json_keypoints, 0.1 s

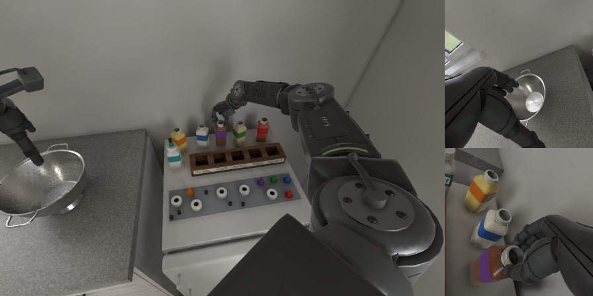R 612 -489 143, -1 -1 -100, 97 25 -1, 23, tips 13 21 105, 21 57 105, 5 57 105, -8 34 51, -18 33 46. L 511 31 447, 0 0 -100, -100 0 0, 81, tips 13 10 103, 18 -89 104, 3 -90 105, -11 -90 102, -24 -88 86. Base. Head -42 47. Camera 116 -56 692, 51 -45 -73, -67 -75 0
{"right": {"points": [613.2, -488.5, 262.6, 591.5, -494.8, 142.8, 633.5, -483.7, 142.4], "thumb": [12.9, 20.7, 104.6], "index": [20.6, 56.8, 105.2], "middle": [5.3, 56.7, 105.5], "ring": [-8.0, 33.7, 50.5], "little": [-17.5, 32.9, 45.6]}, "left": {"points": [511.8, 30.8, 567.1, 461.0, 31.0, 447.3, 561.6, 31.1, 446.9], "thumb": [12.7, 10.3, 103.3], "index": [17.7, -89.0, 104.3], "middle": [3.3, -89.5, 105.3], "ring": [-10.5, -90.1, 102.1], "little": [-23.7, -87.9, 85.7]}, "base": [0.0, 0.0, 0.000], "head": [-0.728, 0.819]}

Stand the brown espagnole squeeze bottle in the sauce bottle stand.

{"right": {"points": [587.7, -486.3, 289.2, 572.1, -486.3, 169.3, 601.2, -487.0, 169.1], "thumb": [14.7, 39.4, 99.5], "index": [19.1, 47.5, 102.5], "middle": [5.1, 47.4, 102.2], "ring": [-8.0, 33.7, 49.0], "little": [-17.5, 32.9, 44.0]}, "left": {"points": [510.2, 31.1, 567.6, 459.5, 31.3, 447.8, 560.1, 31.4, 447.5]}, "base": [-0.2, 0.0, 0.000], "head": [-0.726, 0.818]}
